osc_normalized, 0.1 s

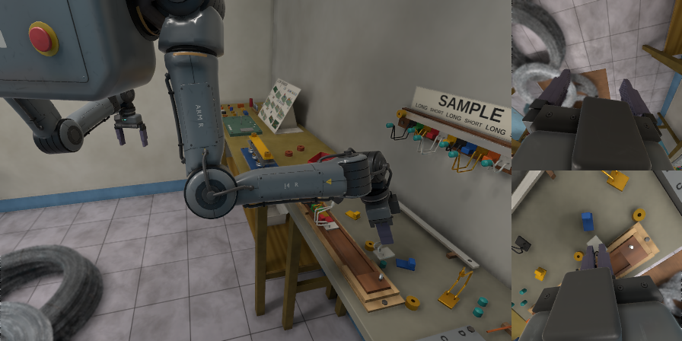R 80 -691 923, -1 -40 -92, -99 13 -4, 9. L 505 239 957, 0 0 -100, 0 -100 0, 94. Base. Camera -493 -440 1387, 88 13 -46, 15 -99 0

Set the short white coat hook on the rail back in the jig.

[-0.072, 0.094, -0.003, -0.017, -0.010, 0.001, 1.00, 0.000, 0.000, 0.000, 0.000, 0.000, 0.000, -1.00, 0.000, 0.000, 0.000]
